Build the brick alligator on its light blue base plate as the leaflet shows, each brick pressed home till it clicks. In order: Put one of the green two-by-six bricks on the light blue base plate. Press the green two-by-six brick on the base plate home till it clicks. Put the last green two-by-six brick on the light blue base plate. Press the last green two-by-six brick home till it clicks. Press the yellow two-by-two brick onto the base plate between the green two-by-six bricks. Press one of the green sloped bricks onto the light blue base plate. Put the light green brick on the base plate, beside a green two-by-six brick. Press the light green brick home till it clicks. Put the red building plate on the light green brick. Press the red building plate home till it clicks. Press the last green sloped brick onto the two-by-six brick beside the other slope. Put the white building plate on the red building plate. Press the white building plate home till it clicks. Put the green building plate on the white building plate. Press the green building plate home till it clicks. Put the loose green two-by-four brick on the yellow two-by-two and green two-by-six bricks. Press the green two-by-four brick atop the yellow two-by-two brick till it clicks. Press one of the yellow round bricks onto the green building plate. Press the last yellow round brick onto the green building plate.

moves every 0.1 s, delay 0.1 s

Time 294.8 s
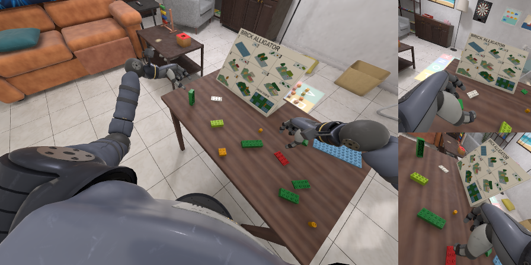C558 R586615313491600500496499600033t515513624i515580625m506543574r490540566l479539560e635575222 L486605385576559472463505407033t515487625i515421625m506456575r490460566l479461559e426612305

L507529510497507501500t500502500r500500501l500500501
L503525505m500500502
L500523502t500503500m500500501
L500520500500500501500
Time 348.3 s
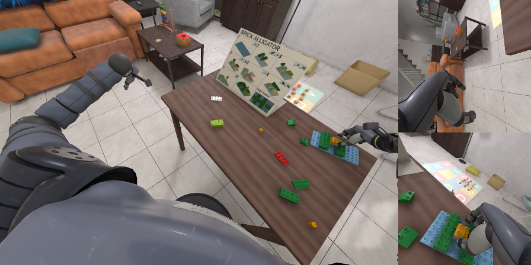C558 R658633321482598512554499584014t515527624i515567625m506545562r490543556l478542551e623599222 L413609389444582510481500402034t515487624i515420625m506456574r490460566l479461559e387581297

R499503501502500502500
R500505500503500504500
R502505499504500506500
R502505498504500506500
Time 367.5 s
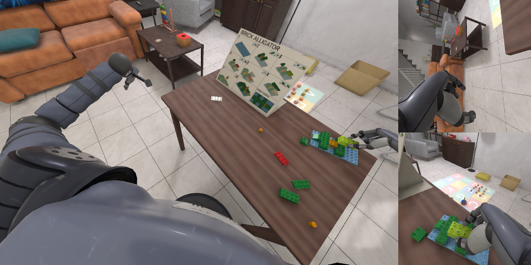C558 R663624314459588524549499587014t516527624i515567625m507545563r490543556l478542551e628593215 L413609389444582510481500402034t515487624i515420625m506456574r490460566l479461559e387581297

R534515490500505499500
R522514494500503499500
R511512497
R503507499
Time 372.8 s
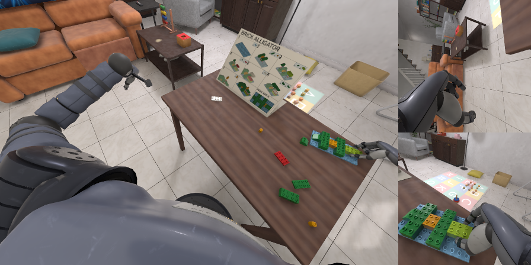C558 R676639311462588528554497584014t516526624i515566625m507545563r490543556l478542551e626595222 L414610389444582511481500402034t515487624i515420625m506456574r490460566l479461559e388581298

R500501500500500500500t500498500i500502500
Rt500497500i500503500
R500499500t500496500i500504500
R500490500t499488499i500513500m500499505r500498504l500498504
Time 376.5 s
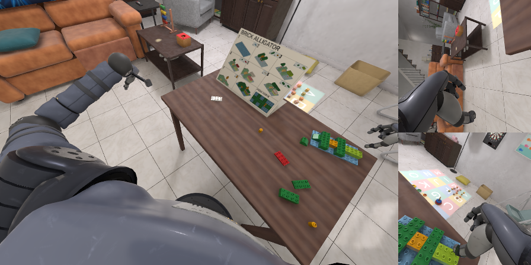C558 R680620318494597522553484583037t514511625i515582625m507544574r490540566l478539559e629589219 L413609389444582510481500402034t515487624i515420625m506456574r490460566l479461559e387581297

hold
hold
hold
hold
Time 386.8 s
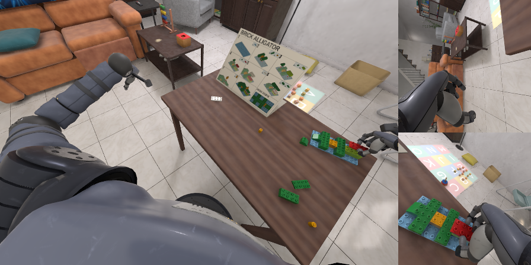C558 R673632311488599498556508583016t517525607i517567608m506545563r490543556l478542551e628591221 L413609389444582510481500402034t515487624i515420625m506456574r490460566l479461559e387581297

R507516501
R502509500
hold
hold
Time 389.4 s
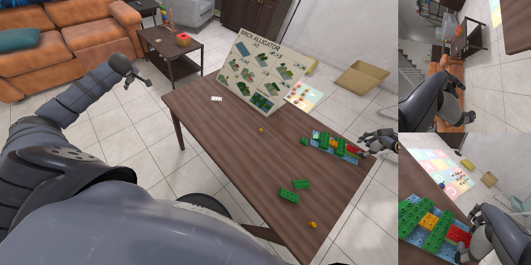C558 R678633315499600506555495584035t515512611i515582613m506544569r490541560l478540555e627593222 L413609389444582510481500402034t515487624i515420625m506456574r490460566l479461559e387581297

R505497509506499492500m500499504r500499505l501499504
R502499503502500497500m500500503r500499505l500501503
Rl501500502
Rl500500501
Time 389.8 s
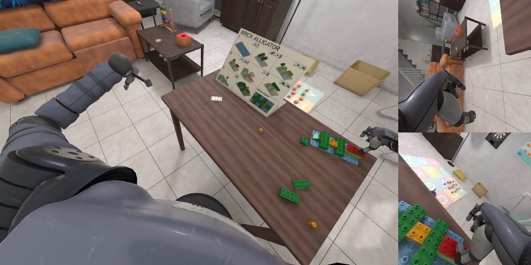C558 R680632318508599513553484583036t515512612i515582614m506543573r490540565l479539559e627594221 L413609389444582510481500402034t515487624i515420625m506456574r490460566l479461559e387581297

hold
R500503499
R499506499
R499507500
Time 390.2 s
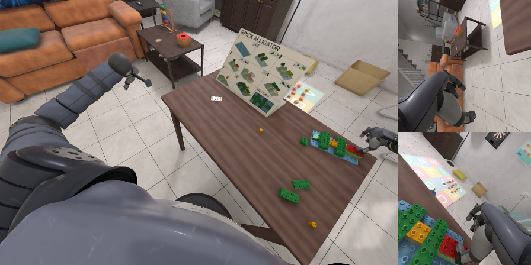C558 R680633318509599513553484583036t515512612i515582614m506544574r490540566l478539560e627594221 L413609389444582510481500402034t515487624i515420625m506456574r490460566l479461559e387581297

R500507500
R500510500
R500514500
R500518500t500499501
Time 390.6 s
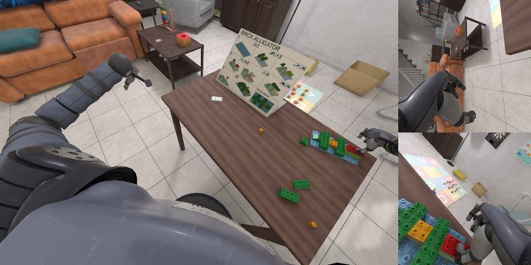C558 R680635319509599513553484583035t515512611i515582614m506544574r490540566l478539560e627595222 L413610389444582511481500402034t515487624i515420625m506456574r490460566l479461559e388581298

R501522500
R501521500t501497502
Rt502497503
hold
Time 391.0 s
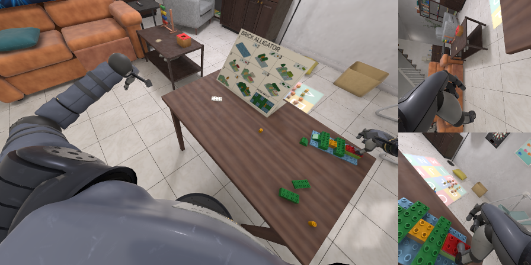C558 R681636319509599513553485583035t514513611i515582614m506544574r490540566l478539560e627595223 L414610389444582511481500402034t515487624i515420625m506456574r490460566l479461559e388581298

hold
R501521499
R501522500t503496504
R501524500
R501525499
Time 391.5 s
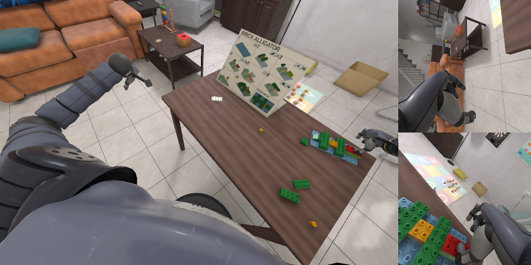C558 R681636319509599512553485583036t514512611i515582614m506544574r490540566l478539560e627595224 L414610389444582511481500402034t515487624i515420625m506456574r490460566l479461559e389581298

Rt503496504
hold
Rt504496504
hold
R501523499
R500509500
R500495500500500500500
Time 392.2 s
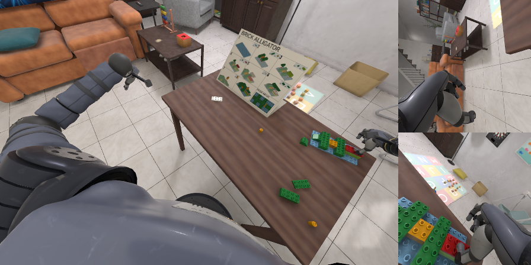C558 R681635319508599511553486584034t515513612i515582614m506544574r490540566l478539560e627595223 L414610389444582511481500402034t515487624i515420625m506456574r490460566l479461559e388581298

R500488501t503494502
R499483500t502496500
R499476499t498501498
R500472500t497503498
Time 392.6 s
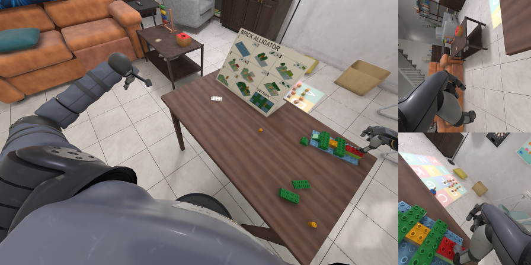C558 R680630318508599511553486583040t518508614i515582614m506544574r490540566l478539560e627593222 L413609389444582510482500402034t515487624i515420625m506456574r490460566l479461559e387581297

R501477500
R500485500
R500492500
hold
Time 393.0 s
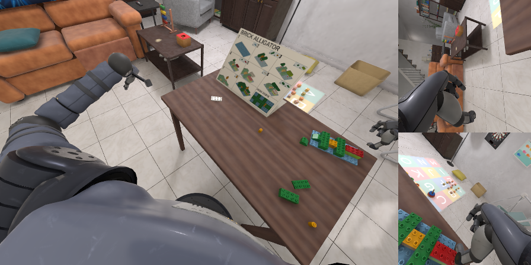C558 R680621318508599512553485583037t515511613i515582614m506544574r490540566l478539560e629590221 L413609389444582510481500402034t515487624i515420625m506456574r490460566l479461559e387581297

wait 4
Rt501498503i500503504
Rt503492508i499511509
Rt499485511i500518510
Rt495481507i501518506
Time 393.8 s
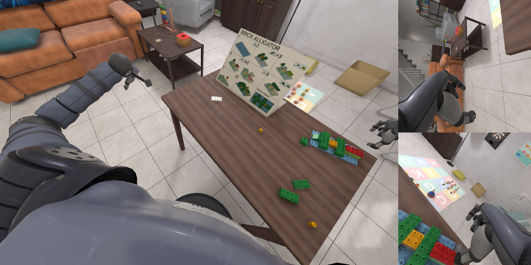C558 R680621318508599512553485583042t516508616i514587618m506544574r490540566l478539560e629590221 L413609389444582510481500402034t515487624i515420625m506456574r490460566l479461559e387581297

Rt498485503i501509502
Rt502493500i501504500
Rt502497500
hold
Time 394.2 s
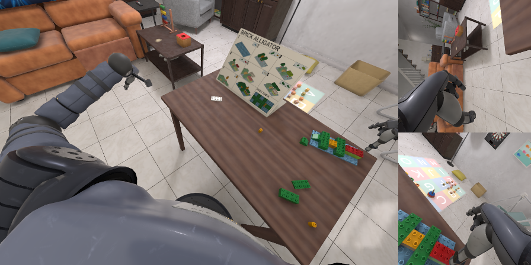C558 R680621318508599512553485583070t515489623i515604624m506544574r490540566l478539560e629590221 L413609389444582510481500402034t515487624i515420625m506456574r490460566l479461559e387581297

R499499500t500503501i500496501
R497495500501500501500t500511501i500488501
R492491501501500503500t500516501i500488500
R479491503502500506500i500492499
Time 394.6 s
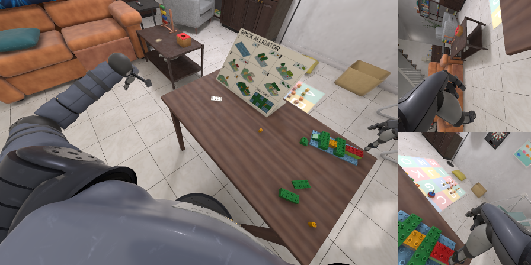C558 R679620318508599513553485583064t515492624i515598626m506544574r490540566l478539560e629590221 L413609389444582510481500402034t515487624i515420625m506456574r490460566l479461559e387581297

R467495504503500510500t500510499i500491499
R458501505504500513500t500506500i500494500
R454505505505500514500t500506500i500494500e495509490
R453510506505500514500t500506500i500496500
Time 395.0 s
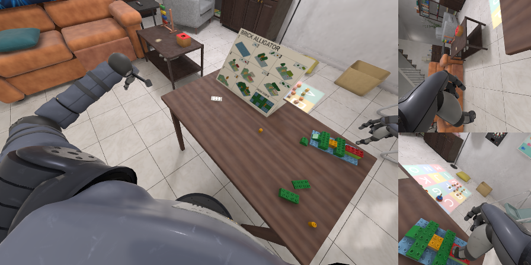C558 R666618320494598517555489583042t515508624i515585625m506544574r490540566l478539560e628592219 L413609389444582510481500402034t515487624i515420625m506456574r490460566l479461559e387581297

R454513506505501515500t500510500i500492500m500500498r500500498l501501498
R455517506505501515500t500502500i500497500m500499500r500501500l501500500
R457519505505500514500t500498500i500501500r500500501
R461522505504500512500m500500501r500500501l500500501
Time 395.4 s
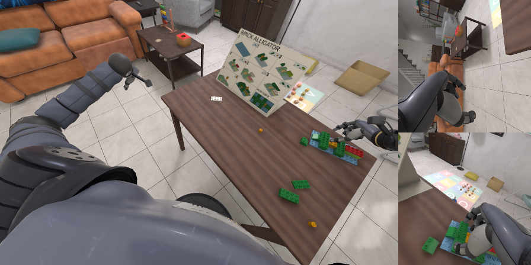C558 R644623323474593524558495581030t515516624i515579625m506544573r490540565l479539559e624599215 L413610389444582510481500402034t515487624i515420625m506456574r490460566l479461559e387581297

R468523504503500510500
R479521503502500507500
R490516501
R497509500501500501500
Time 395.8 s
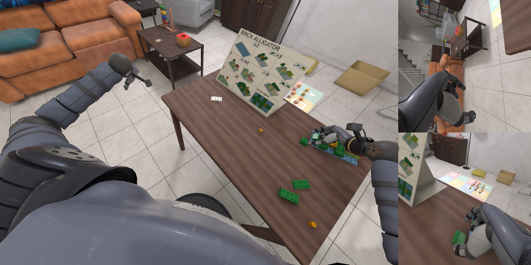C558 R630633325460587529558500581036t515512624i515582625m506544574r490540566l479539560e618606214 L413610389444582510481500402034t515487624i515420625m506456574r490460566l479461559e387581297

hold
hold
R500499500
hold
hold
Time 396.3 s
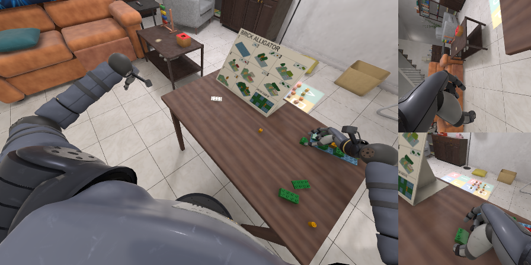C558 R629635325459586530559500581036t515511624i515582625m506544574r490540566l479539560e617607213 L413610389444582510481500402034t515487624i515420625m506456574r490460566l479461559e387581297

R499505500t500506500i500495500
R499510500
R499512500t500506500i500495500
R500510500t500504500i500495500
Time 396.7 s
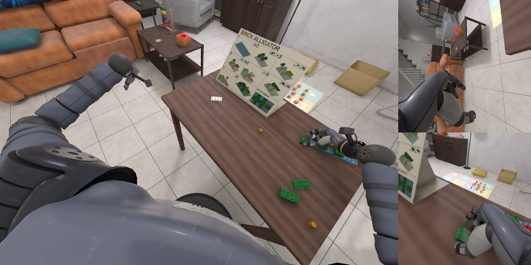C558 R629638325459587529558500581029t515516624i515577625m506544574r490540566l479539560e617608213 L413610389444582510481500402034t515487624i515420625m506456574r490460566l479461559e387581297

R500507500t500503500
R500503500t500503500i500496500
Rt500504500i500496500
Ri500496500
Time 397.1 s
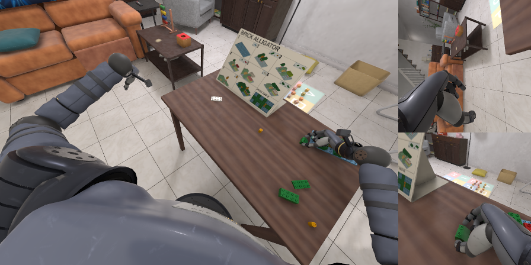C558 R629640325460587530559499581022t515521624i516572625m506544574r490540566l479539559e616608213 L413610389444582510481500402034t515487624i515420625m506456574r490460566l479461559e387581297

Rt500504500i500496500
Rt499504500i499496500
Rt499504500i499496500
Rt500499500i500498500
Rt501511497i502489497m500500499r500500499l500500499
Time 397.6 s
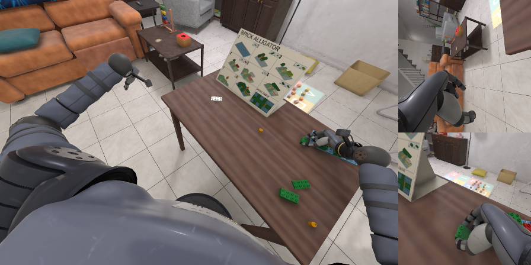C558 R629640325460587530559499581017t515524624i515568625m507544574r490540566l479539559e616608213 L413610389444582510481500402034t515487624i515420625m506456574r490460566l479461559e387581297

Rt502523493i504478493m500500497r500500497l500500497
Rt503532488i505470488
Rm500500497r500500497
Rt503531489i505470488m500500497r500500497l501501498
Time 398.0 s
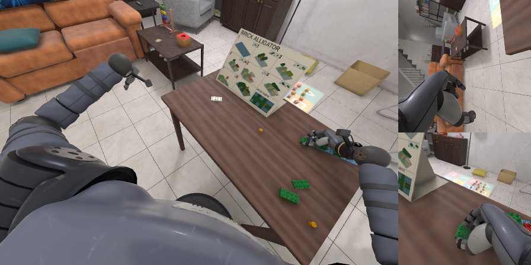C558 R629640325460587530558499581014t515526624i515566625m507544572r490540564l479539557e616608213 L413610389444582510481500402034t515487624i515420625m506456574r490460566l479461559e387581297

R500496499499499500500m500500497l501501498
R501490499m500500497r500500497l501501498
R503482499499498498500t503528490i505473489m500500497r500500497l500500498
R506478497498496496500t502520494i504481494m500500497l500500498
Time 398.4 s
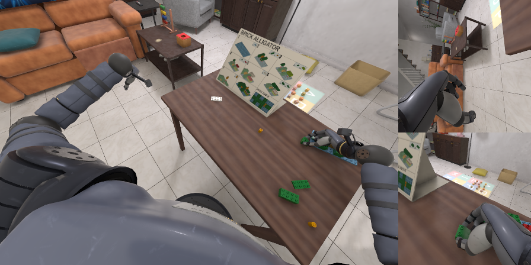C558 R629638325460587528558500582014t515526624i515566625m507544568r490540561l479540555e617607213 L413610389444582510481500402034t515487624i515420625m506456574r490460566l479461559e387581297

R509476496497495494500t501514497i502487497m500500497r500501497l500500498
R510474495496493493500i501486496m500500497l500501498
R512472493495492491500
R515471492494491490500m500501498r499501499
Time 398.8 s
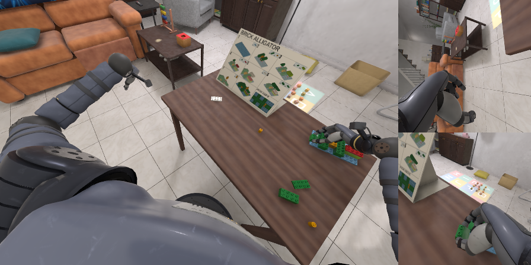C558 R632628323465591522551499586015t515526624i515567625m507544565r491541557l479541552e622601214 L413610389444582510481500402034t515487624i515420625m506456574r490460566l479461559e387581297

R516471491493490489500
R517472490493489488500
R518475490493488487500r500502499l500501499
R518476490493488487500
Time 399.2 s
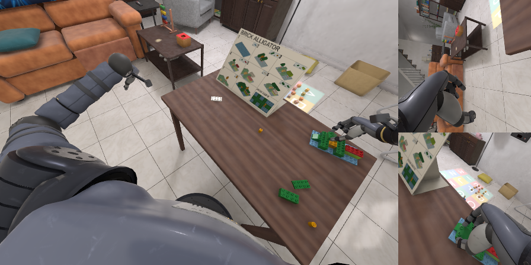C558 R641614318482598506536501593015t515525624i515567625m507545563r490542557l478541551e629590217 L413610389444582510481500402034t515487624i515420625m506456574r490460566l479461559e387581297

R518478490492489488500
R518480490493489488500
R518482490493489487500
R518483489493489487500
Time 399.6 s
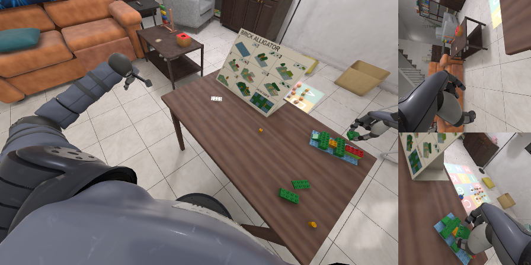C558 R649606314498600495521505598015t515525624i515567625m507545563r490543556l478542551e632584219 L413610389444582510481500402034t515487624i515420625m506456574r490460566l479461559e387581297

R519485489493489487500
R518487489493489487500
R518488489493489487500
R518489489493489487500
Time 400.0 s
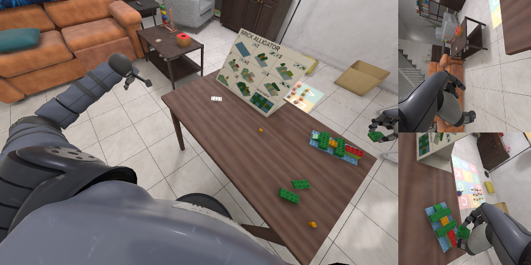C558 R658599308519597486506513599015t515525624i515567625m507545563r490543556l478542551e634578220 L413610389444582510481500402034t515487624i515420625m506456574r490460566l479461559e387581297

R518491489492489488500
R518493489492489488500
R518495489493489487500
R518496488493489487500
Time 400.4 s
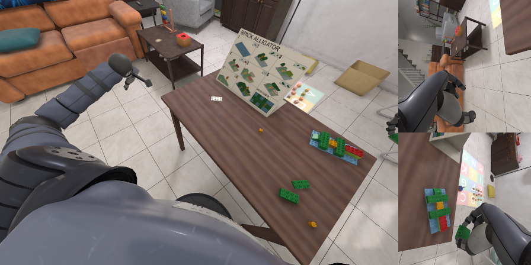C558 R668594303543588480492526596015t515525624i515567625m507545563r490543556l478542551e636573218 L413610389444582510481500402034t515487624i515420625m506456574r490460566l479461559e387581297

R517497488493489487500
R517499489493489488500
R517501489493489488500
R516502489494489488500
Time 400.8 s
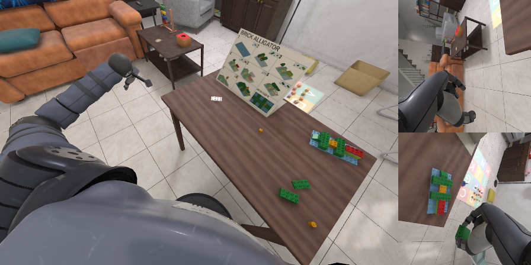C558 R676593298562576480482538591015t515525624i515567625m507545563r490543556l478542551e637570214 L413610389444582510481500402034t515487624i515420625m506456574r490460566l479461559e387581297

R514503491494491490500
R512503492495492491500
R509504494496494493500
R507503495497495495500
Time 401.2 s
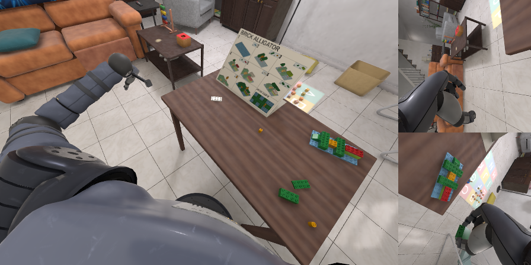C558 R682594295574565483477548585015t515525624i515567625m507545563r490543556l478542551e637569210 L413610389444582510481500402034t515487624i515420625m506456574r490460566l479461559e387581297

R505502496498497496500
R503502497499498497500
hold
hold
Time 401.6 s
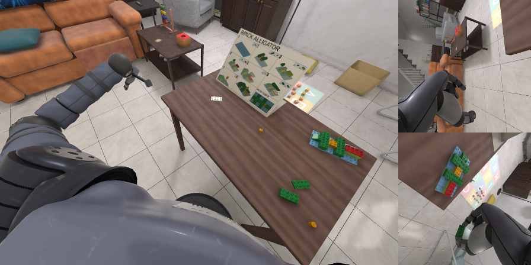C558 R685595293579560485476552582015t515525624i515567625m507545563r490543556l478542551e637568208 L413610389444582510481500402034t515487624i515420625m506456574r490460566l479461559e387581297

R500500501
hold
R500499500
R500496500 L500497500e499494501
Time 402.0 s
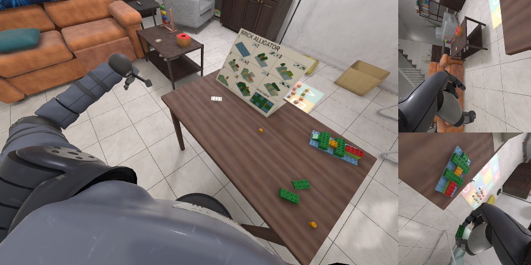C558 R685595293579560486475552582015t515525624i515567625m507545563r490543556l478542551e637568208 L413610389444582510481500402034t515487624i515420625m506456574r490460566l479461559e387581297

R500491500e500491500 L500491500e499489501
R500485500e500484500 L500484500e500485500
R500479499e500480500 L500479500e500481500
R500475499e500479501 L500475499e500478501
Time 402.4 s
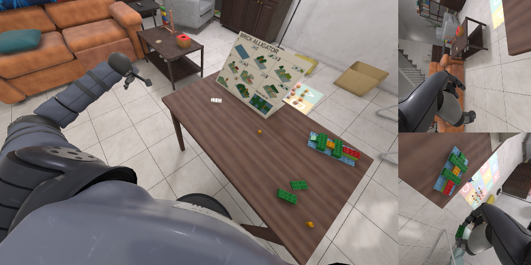C558 R685594293579560486475552582015t515525624i515567625m507545563r490543556l478542551e637568208 L413609389444582510481500402034t515487624i515420625m506456574r490460566l479461559e387580297

R500475500e500479501 L500475499e500478501
R500478500e500479501 L500478500e500479500
R500479500e500479500 L499478501e500479500
R500479500e500479500 L499478500e500479500
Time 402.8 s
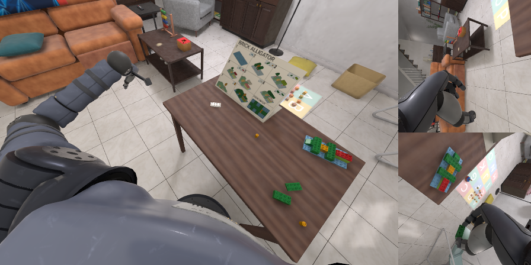C558 R685593293579560486475552582015t515525624i515567625m507545563r490543556l478542551e637569208 L413608389444582510481500402034t515487624i515420625m506456574r490460566l479461559e387581298

R500480500e500479500 L500479500e500479500
R500480500e500479500 L500480500e500479500
R500480500e500479500 L500480500e500480500
R500480500e500480500 L500480500e500480500
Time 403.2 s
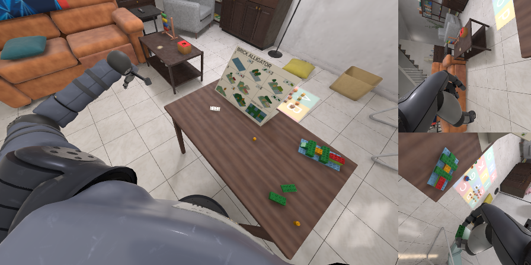C558 R685593293579560486475552582015t515525624i515567625m507545563r490543556l478542551e637569208 L413608389444582510481500402034t515487624i515420625m506456574r490460566l479461559e387581298

R500480499e500480500 L500480500e500480500
R500480499e500480500 L500480500e500480500
R500480500e500480500 L500481500e500480500
R500481500e500480500 L500481500e500480500
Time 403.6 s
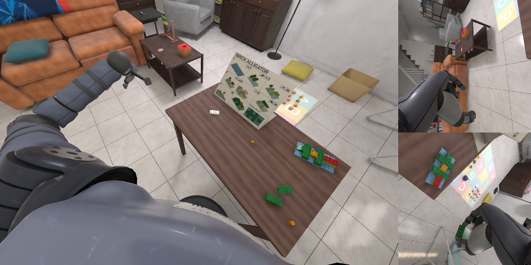C558 R685593293579560486475552582015t515525624i515567625m507545563r490543556l478542551e637569208 L413608389444582510481500402034t515487624i515420625m506456574r490460566l479461559e387581298

R500484500e500480500 L500483500e500481499
R500489500e500483499 L500488500e500484499
R500495500
hold
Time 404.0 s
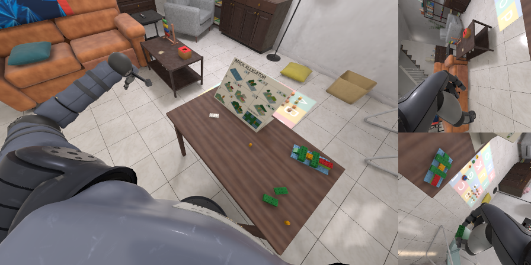C558 R685595293579560486475552582015t515525624i515567625m507545563r490543556l478542551e637568208 L413609389444582511481500402034t515487624i515420625m506456574r490460566l479461559e387581298

hold
hold
hold
B500500501
B503500508
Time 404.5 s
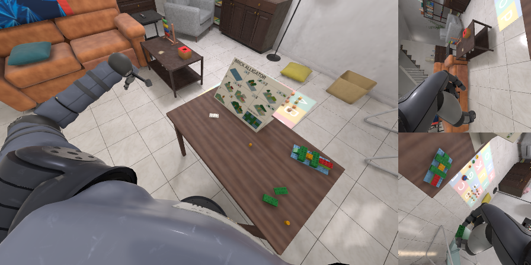C558 R685595293579560486475552582015t515525624i515567625m507545563r490543556l478542551e637568207 L413609389444582510481500402034t515487624i515420625m506456574r490460566l479461559e387580297

B508500521
R499500502 L499500501 B513500537
R498500504 L498502502 B518501550
R498500504t500515496 L498502501500499500500 B522501561
